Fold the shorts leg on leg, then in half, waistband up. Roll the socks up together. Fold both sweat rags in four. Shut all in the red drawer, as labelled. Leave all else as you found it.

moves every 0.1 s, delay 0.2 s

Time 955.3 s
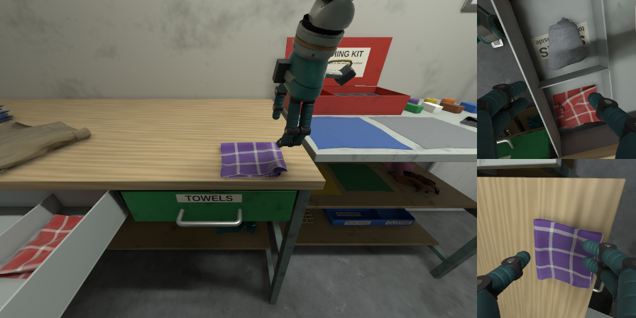C533 R523533335491593537511537408064t500458646i512540647m488540646e584441281 L414545264496600502407495536073t500547646i512457646m488457647e361458221 E500533

R499503496499499500500 L528495526502515502500t500499500m500501500
R499503495 L529496525502516502500t500493500i500503500m500503500
R499504495500499500500 L530496525502516503500t500499500i500501500m500501500
R500505494500499501500 L531497525502515503500t500497500i500503500m500503500
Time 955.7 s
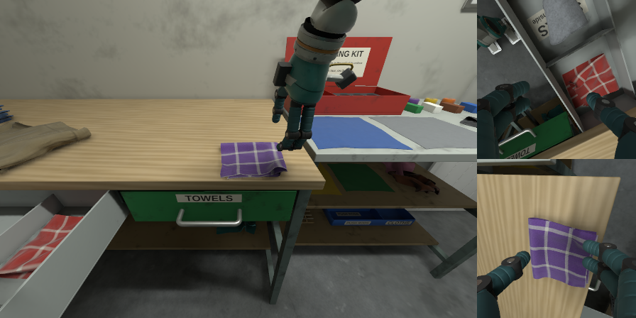C533 R523534333490593535511536408064t500458646i512540647m488540646e584441281 L425542276493600506418491557069t500546646i512459646m488460647e365473236 E500533

R500505494499499501500 L531497525502515502500t500499500i500499500m500499500
R500504495499499500500 L531498524502516502500t500499500
R499504495499499500500 L531499523502516502500m500498500
R499506494499499500500 L530499522503515502500
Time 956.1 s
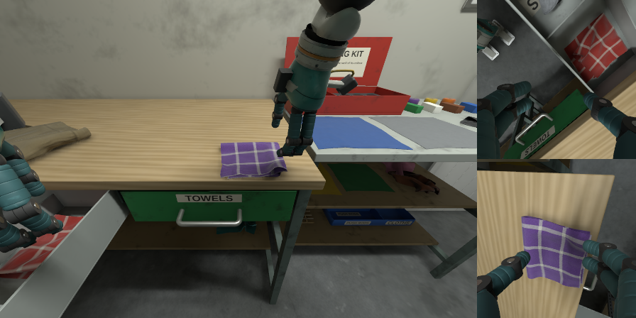C533 R523536331489593535513536407064t500458646i512540647m488540646e585442281 L438540287492599511434487574063t500542646i512461646m488461647e374482252 E500533

R499506493 L531500520503515501500
R499506493 L531501519504516501500
R499506493 L532501519504516501500
R499506492 L532502518504515501500
